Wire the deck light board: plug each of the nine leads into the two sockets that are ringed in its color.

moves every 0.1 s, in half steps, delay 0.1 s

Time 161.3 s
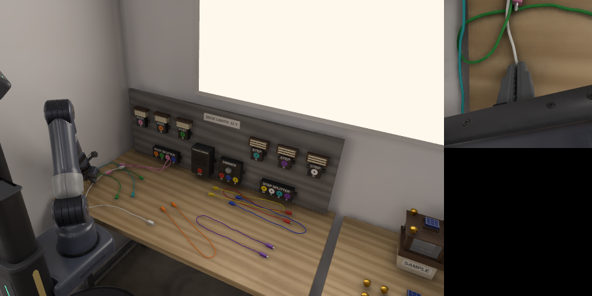C530 R341762600509590542598500479002e348635536

R486498454487506503500
R486500454485504503500
R487500458487504503500
R488500462489506504500
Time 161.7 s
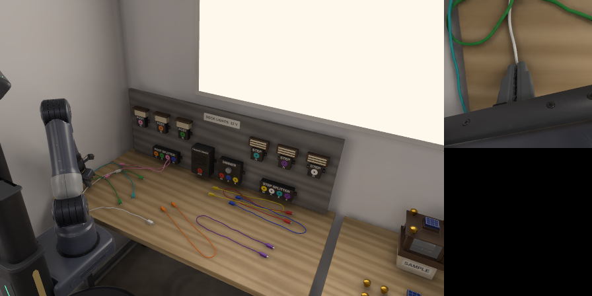C530 R338762591508594532597500475002e347633532

R490500469491504502500
R493500478493502503500
hold
R501500496
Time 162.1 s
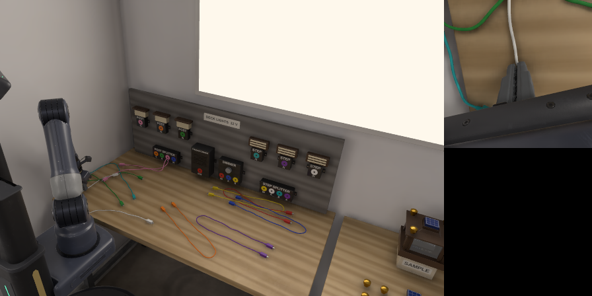C530 R335762585507596526596500473002e347632530

hold
hold
R500498498500500500522
hold
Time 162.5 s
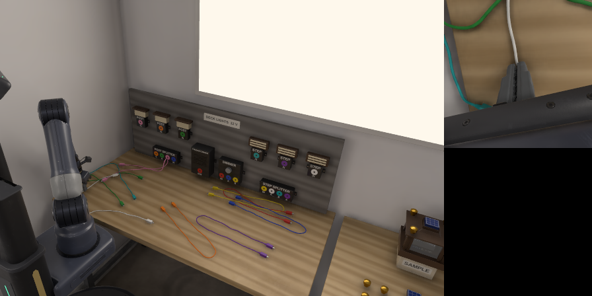C530 R335762585507596526596500473002e347632530

hold
hold
R502496498
R501484496
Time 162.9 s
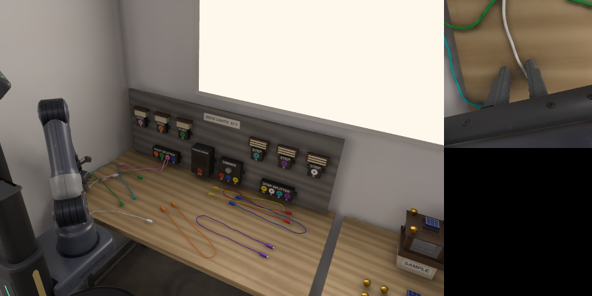C530 R335762585507596526596500473024e347632530

R500470492
R497456485
R498446483
R497448485
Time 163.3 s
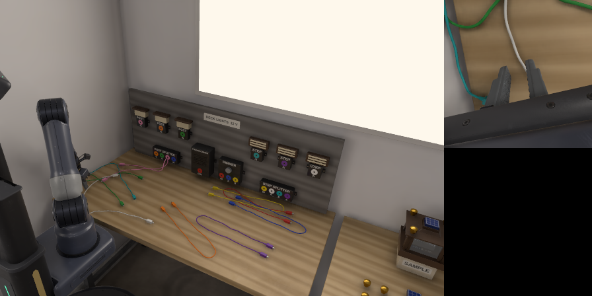C530 R335754583507596526596500473024e350628521

R501458496500504498503
R523474536507522497500
R549488576511542496505
R564500600514554493500
